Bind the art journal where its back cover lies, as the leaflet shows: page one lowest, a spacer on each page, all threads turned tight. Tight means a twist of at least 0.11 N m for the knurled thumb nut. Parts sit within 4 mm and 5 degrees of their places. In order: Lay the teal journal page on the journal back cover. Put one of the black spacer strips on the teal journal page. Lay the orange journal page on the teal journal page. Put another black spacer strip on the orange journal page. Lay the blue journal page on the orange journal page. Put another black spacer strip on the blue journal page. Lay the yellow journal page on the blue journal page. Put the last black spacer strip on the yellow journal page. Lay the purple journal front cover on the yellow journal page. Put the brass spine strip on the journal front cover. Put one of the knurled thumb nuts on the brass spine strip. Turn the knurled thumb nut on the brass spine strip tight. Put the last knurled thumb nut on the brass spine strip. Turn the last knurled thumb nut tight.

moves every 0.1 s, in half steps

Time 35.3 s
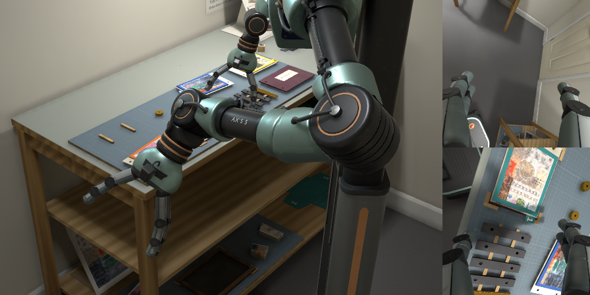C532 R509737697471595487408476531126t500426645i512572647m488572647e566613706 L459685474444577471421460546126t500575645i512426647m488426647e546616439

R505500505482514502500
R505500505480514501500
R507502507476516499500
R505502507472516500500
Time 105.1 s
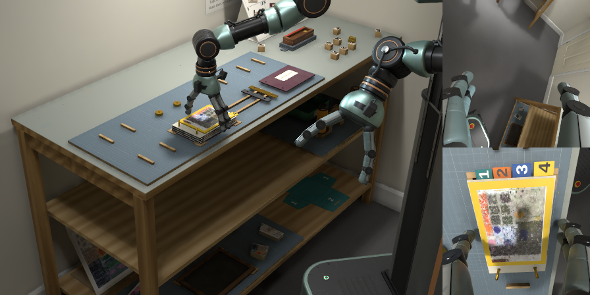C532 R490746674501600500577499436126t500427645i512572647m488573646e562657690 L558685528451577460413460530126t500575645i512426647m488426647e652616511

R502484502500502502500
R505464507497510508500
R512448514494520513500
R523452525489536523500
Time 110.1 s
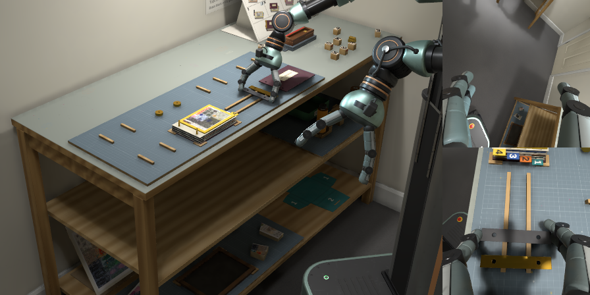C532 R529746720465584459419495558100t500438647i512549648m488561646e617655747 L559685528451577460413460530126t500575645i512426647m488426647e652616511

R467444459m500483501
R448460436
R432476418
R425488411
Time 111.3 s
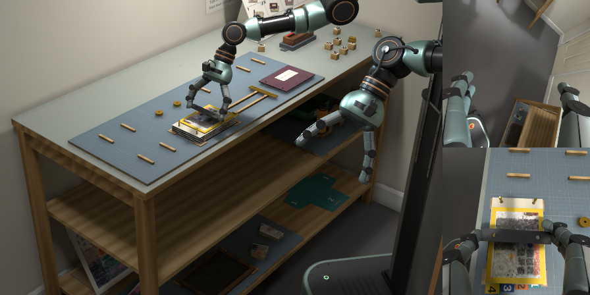C532 R487737671465584458419495558099t500438646i512547648m488560646e584668705 L559685528451577460413460530126t500575645i512426647m488426647e652616511

R455498445
R476500470
R491500489
hold
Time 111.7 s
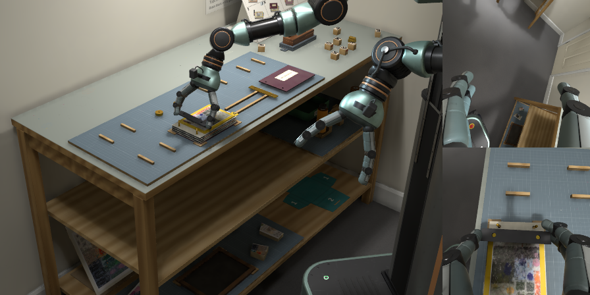C532 R480738663465584459419495558099t500438646i512547648m488560646e576665698 L558685528451577460413460530126t500575645i512426647m488426647e652616511

hold
hold
hold
hold
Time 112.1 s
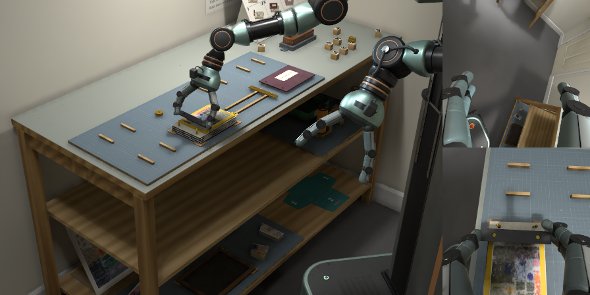C532 R480738663465584459419495558099t500438646i512547648m488560646e576665698 L559685528451577460413460530126t500575645i512426647m488426647e652616511

hold
R499498504
hold
hold
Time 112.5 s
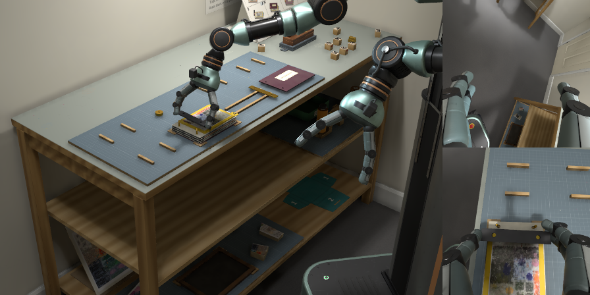C532 R480738663465584459419495558099t500438646i512547648m488560646e576665699 L558685528451577460413460530126t500575645i512426647m488426647e652616511

hold
R495500493
R490500486498498500500
R486500482
R488502486
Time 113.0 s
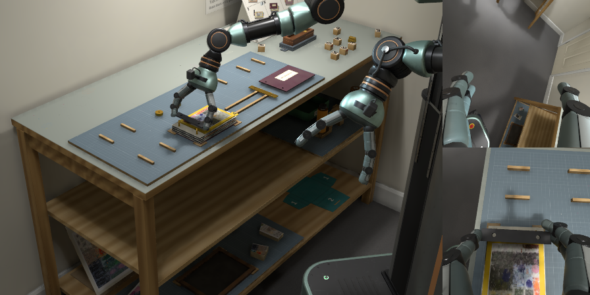C532 R478738661465584458418495558099t500438646i512547648m488560646e573664697 L559685528451577460413460530126t500575645i512426647m488426647e652616511

R493504491
R500506498
R502506502
R502504502
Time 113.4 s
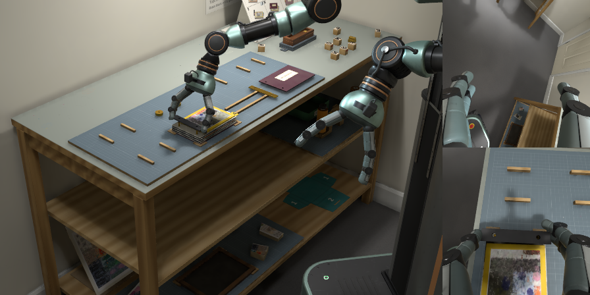C532 R477740659465584458418495558099t500438646i512547648m488560646e571663696 L558685528451577460413460530126t500575645i512426647m488426647e652616511

R502506502
R502508502
R502510502
R502512502
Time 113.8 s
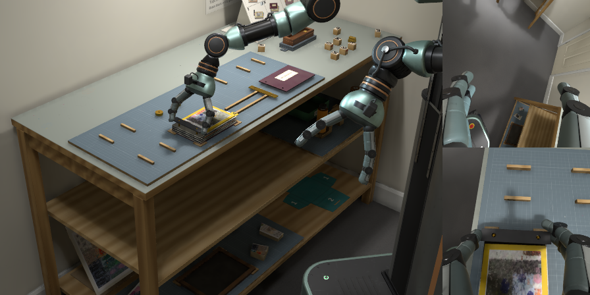C532 R477741659465584458418495558099t500438646i512547648m488560646e570662696 L558685528451577460413460530126t500575645i512426647m488426647e652616511

R502514502
R502512502
R502508502
hold
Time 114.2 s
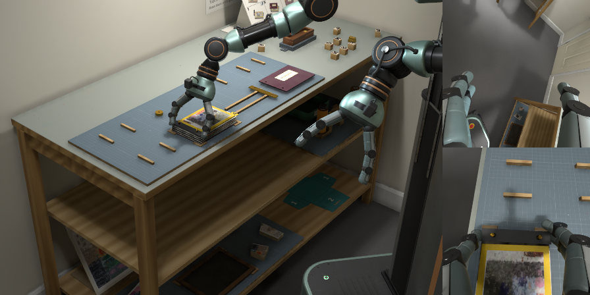C532 R477744660465584458418495558099t500438646i512547648m488560646e569661695 L558685528451577460413460530126t500575645i512426647m488426647e652616511

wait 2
Rt500505501m500492501
Rt500501500m500500501
R502496500t500498500i500502500m500501500
Rt500497500i500503500m500502500
Rt500496500i500505500m500503500
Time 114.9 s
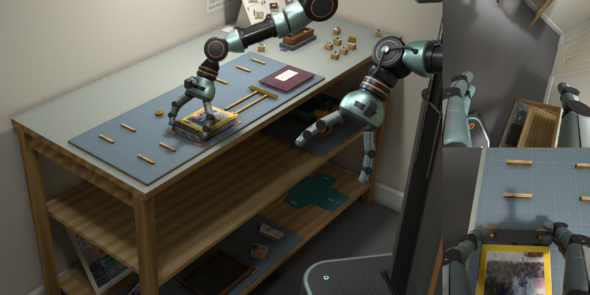C532 R477744659465584458418495558103t500435646i512548648m488562646e569661695 L558685528451577460413460530126t500575645i512426647m488426647e652616511

Rt500494500i500514500m500507500
R502498502t500492500i500518500m500511500
Ri500518498m500507500
Ri500512498
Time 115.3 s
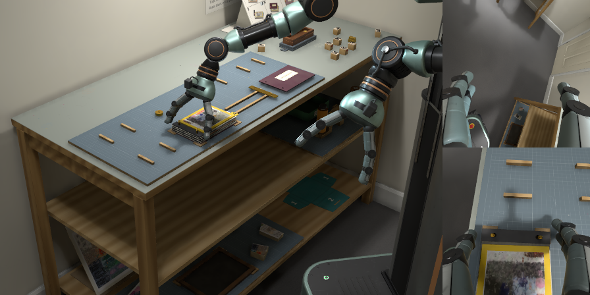C532 R477744659465584458418495558125t500427646i512566648m488573646e569661695 L558685528451577460413460530126t500575645i512426647m488426647e652616511

hold
hold
Rt500501500
R502496502
R502492502
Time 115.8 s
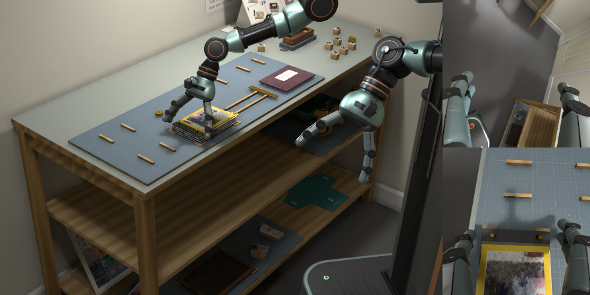C532 R477744659465584458418495558126t500427646i512571647m488573646e569662695 L558685528451577460413460530126t500575645i512426647m488426647e652616511

R507478507502500502500
R514454516503500505500
R531442537509502507500
R552446560515506510500
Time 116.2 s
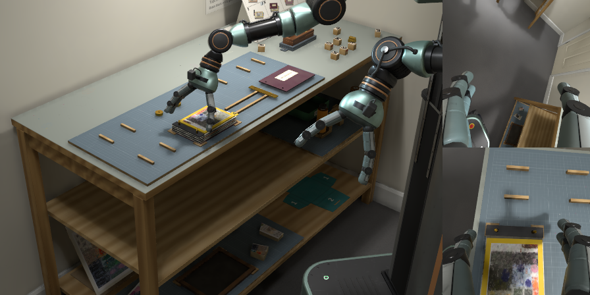C532 R479737663463584461419491558126t500427646i512571647m488573646e577666698 L558685528451577460413460530126t500575645i512426647m488426647e652616511

R572466580522508513500
R582484594528510516500
R587496599530510514500
R589500601531510512500
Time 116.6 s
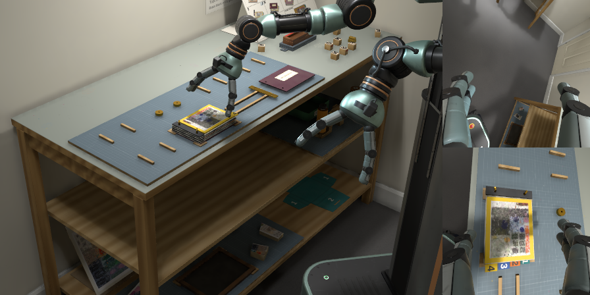C532 R495732681453586479425473560126t500427646i512572647m488573646e601671706 L559685528451577460413460530126t500575645i512426647m488426647e652616511

R585500600531508510500
R585502600529508506500
R587500603526508502500
R589500605520508499500
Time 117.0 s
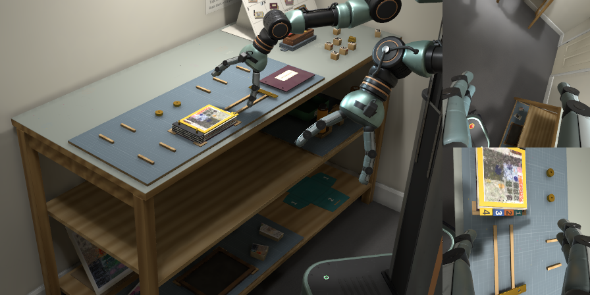C532 R513732701448586499429458557126t500427646i512572647m488573646e620668717 L559685528451577460413460530126t500575645i512426647m488426647e652616511

R587500605515506496500
R586500607507502491500
R581500602498500488500
R578500597488498486500
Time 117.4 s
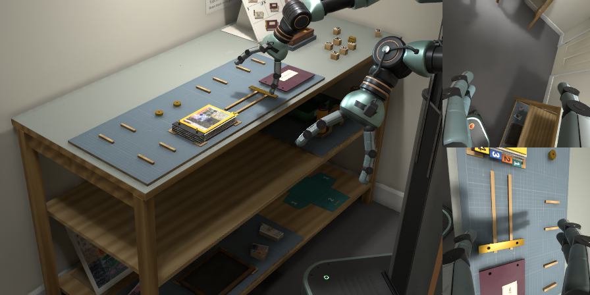C532 R531732722453588505428459556126t500427646i512572647m488573646e631656741 L559685528451577460413460530126t500575645i512426647m488426647e652616511

R572500591482496487500
R558500575477494489500
R546500561477494493500
R540500550476496495500
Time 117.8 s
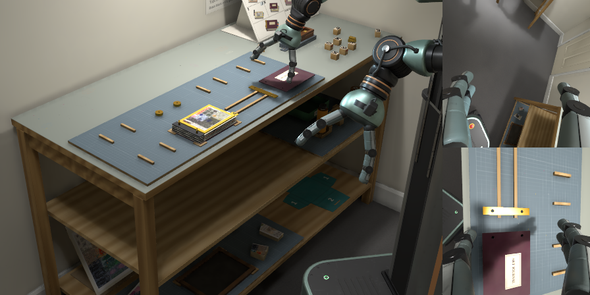C532 R542732736459591492424471558126t500427646i512572647m488573646e626632767 L559685528451577460413460530126t500575645i512426647m488426647e652616511

R540498548477496493500
R533500539478496495500
R522504529484496498500
R517508523486498498500
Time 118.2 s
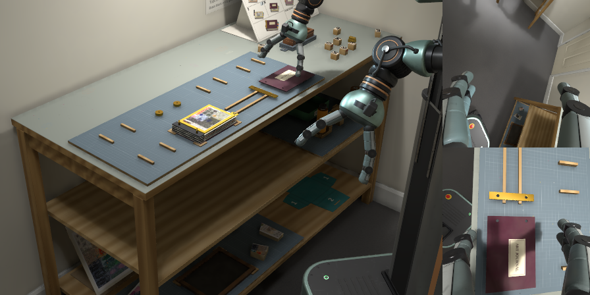C532 R550733745463590476421483559126t500427646i512572647m488573646e620619775 L559685528451577460413460530126t500575645i512426647m488426647e652616511

R517508521486498498500
R517508521488498498500
R517508521488498500500
R516508518488498500500
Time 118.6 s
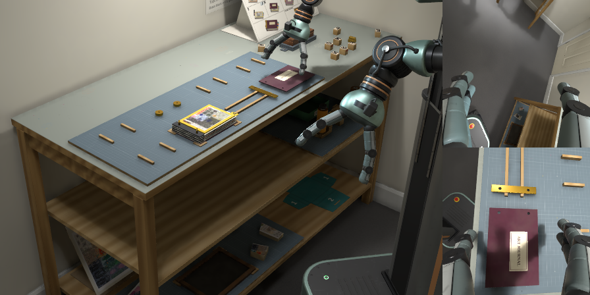C532 R553735750464588468420489560126t500427646i512572647m488573646e620619775 L559685528451577460413460530126t500575645i512426647m488426647e652616511

R516508518486496500500
R514510518488496500500
R512514514488498500500
R509510509
